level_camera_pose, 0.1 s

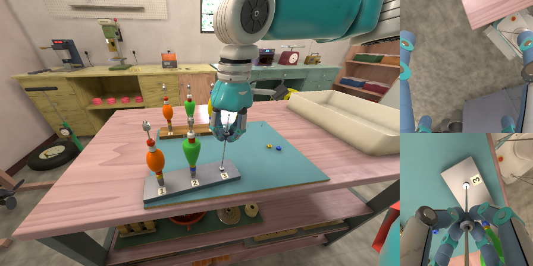R 63 184 262, 1 100 0, -84 1 -54, 12, tips 0 -12 122, 13 0 123, 0 13 124, -11 0 123. L -429 -62 117, 0 100 0, 85 0 53, 126, tips 0 73 123, 73 0 123, 0 -73 123, -73 0 123. Base. Head -32 34. Camera 341, 0 57 82, 100 0 0
R516546315501600500416501446012t500500500i500500500m500500500r500500500 L393484279500600500585500553126t500500500i500500500m500500500r500500500 B500500500 E500500

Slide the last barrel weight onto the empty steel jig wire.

R516546316501600500416501446000t500502499i497499499m500496498r504499498
